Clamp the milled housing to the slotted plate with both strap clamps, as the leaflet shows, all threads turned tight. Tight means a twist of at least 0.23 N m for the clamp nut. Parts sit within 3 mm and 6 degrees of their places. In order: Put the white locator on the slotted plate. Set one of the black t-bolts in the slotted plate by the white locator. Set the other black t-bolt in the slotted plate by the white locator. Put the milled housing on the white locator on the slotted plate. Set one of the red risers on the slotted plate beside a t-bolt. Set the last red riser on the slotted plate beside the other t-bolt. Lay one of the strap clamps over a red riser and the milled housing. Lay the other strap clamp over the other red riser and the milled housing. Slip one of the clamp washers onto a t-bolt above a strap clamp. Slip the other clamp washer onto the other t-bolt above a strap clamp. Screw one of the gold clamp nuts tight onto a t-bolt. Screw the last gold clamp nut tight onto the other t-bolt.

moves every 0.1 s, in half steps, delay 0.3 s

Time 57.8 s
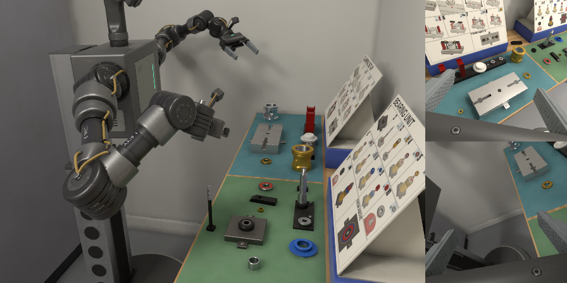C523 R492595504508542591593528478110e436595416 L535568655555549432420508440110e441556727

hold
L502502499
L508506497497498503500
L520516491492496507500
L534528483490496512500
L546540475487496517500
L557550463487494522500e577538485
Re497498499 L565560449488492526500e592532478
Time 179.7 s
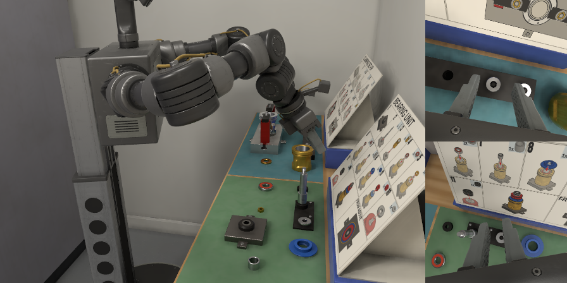C523 R563596460553584510519500402018e486543408 L589637588548587487475500403045e524552644

L506530500500500500496
L506534500
L506530500500500500493
L506526498
L506522498
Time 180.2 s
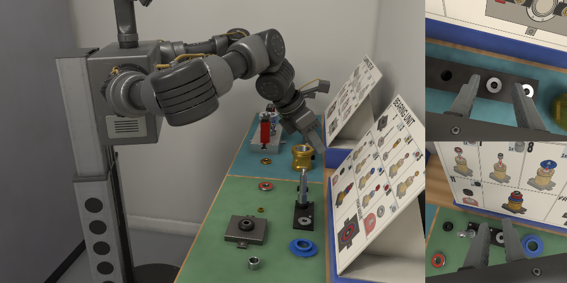C523 R563596460554584510519500402018e486543408 L590640588548587487475500403045e524554643

L504514499
hold
hold
L498500501500500500497
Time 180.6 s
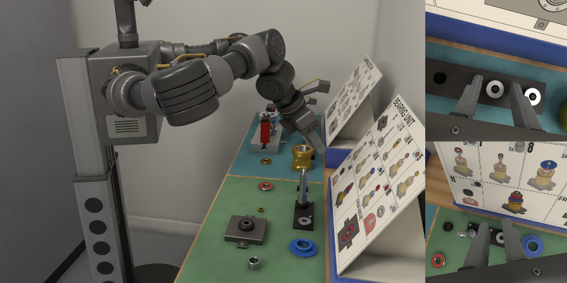C523 R563596460554584510519500402018e486543408 L591646588548587487475500403038e525559642

hold
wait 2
L500498500500500500462
hold
hold
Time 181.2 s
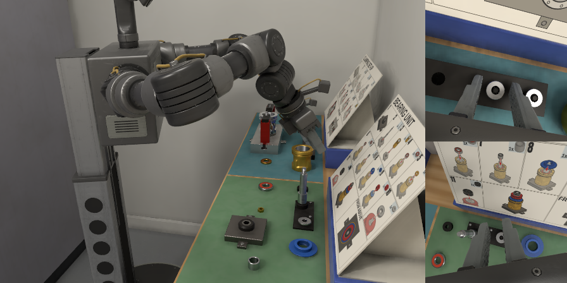C523 R563596460554584510519500402018e486543408 L591647588548587487475500403038e525559642

hold
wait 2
L500482500
L497460503
L488442519
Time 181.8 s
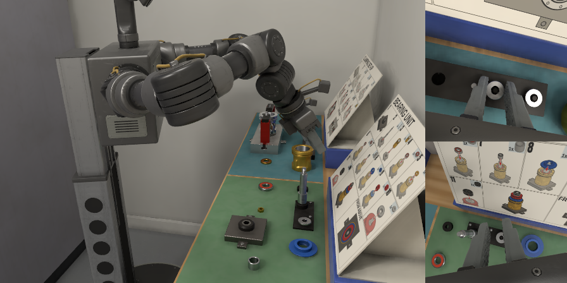C523 R563596460554584510519500402018e486543408 L591647588548587487475500403023e525559642

L474436539
L460434559
L452436573e460444578
L448438580
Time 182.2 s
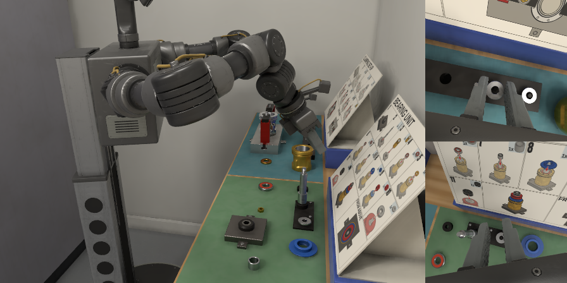C523 R563596460553584510519500402018e486543408 L590640590548587488475500403023e524554644

L448438580501500502500
L451436581
L452438581
L447440578
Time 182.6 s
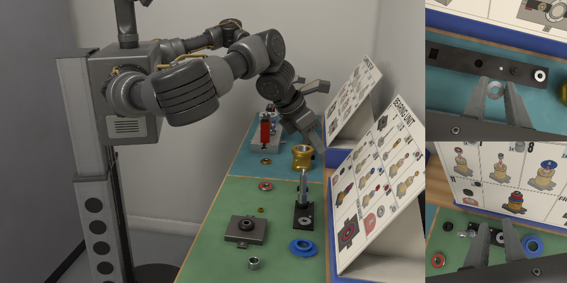C523 R563596460553584510519500402018e486544408 L581626603549586487475500403023e516543660

L448446574
L459476553
L475506532
L490516514
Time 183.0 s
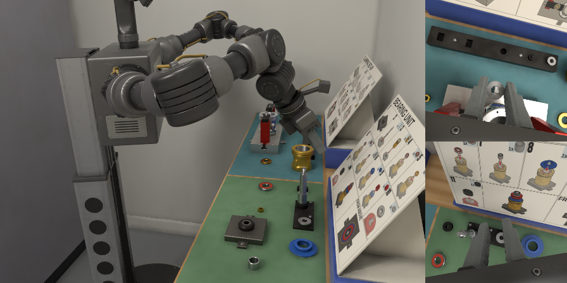C523 R563596460553584510519500402018e486544408 L571613620548587488475500403023e502536677

L498510507
hold
hold
hold
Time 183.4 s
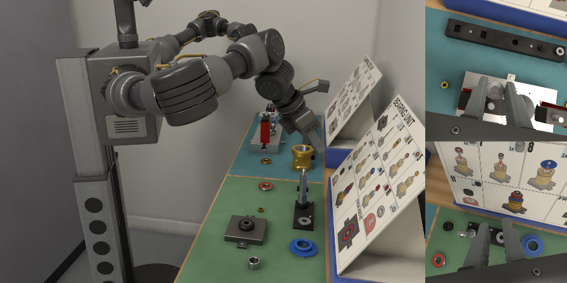C523 R563596460554584510519500402018e486544408 L564611628548587488475500403023e496536684

L482502502
L468506505e484498514
L468510505e484498514
L475510502
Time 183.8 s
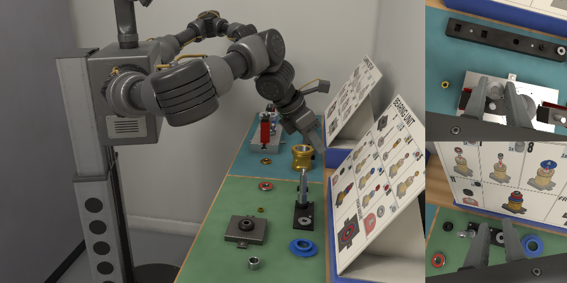C523 R563596460554584510519500402018e486543408 L564611628548587488475500403023e495537684

L485508501
hold
hold
hold
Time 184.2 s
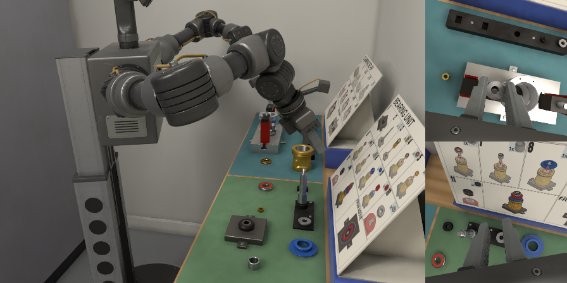C523 R563596460554584510519500402018e486543408 L558613629548587488475500403023e493537687

hold
L500500500
L502504499
L502506499
L500506500
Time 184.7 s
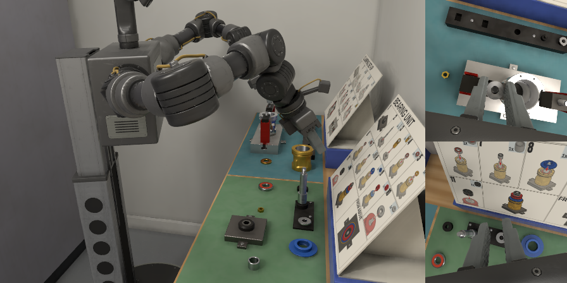C523 R563596460554584510519500402018e486543408 L558613629548587488475500403023e492537687

L500504500
L498504501
L500504500
L500504500
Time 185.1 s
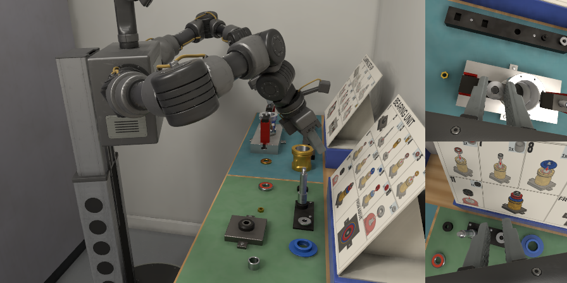C523 R563596460553584510519500402018e486543408 L558614629548587488475500403023e493537687

L500506500
L500508500
L500510500
L500512500
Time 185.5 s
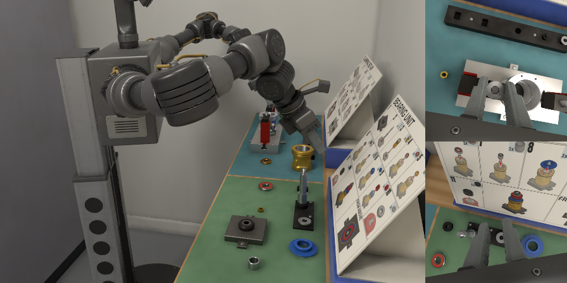C523 R563596460554584510519500402018e486543408 L558615629548587488475500403023e493538687

L498510501
L500506500
L500502500
hold
